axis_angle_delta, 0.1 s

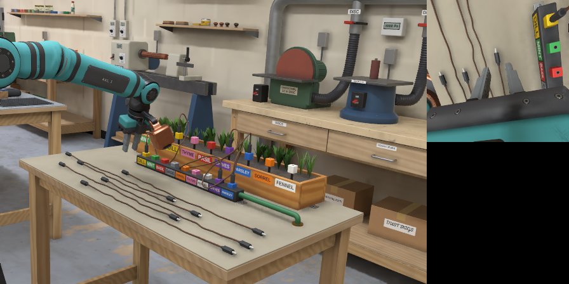R 785 87 104, 8 31 -95, 98 -19 2, 29. Camera -398 -1068 505, 81 55 -22, 57 -82 6

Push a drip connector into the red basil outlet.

position: -0.2 0.2 -4.4; rotation: 0.84 0.25 -0.48 2.7
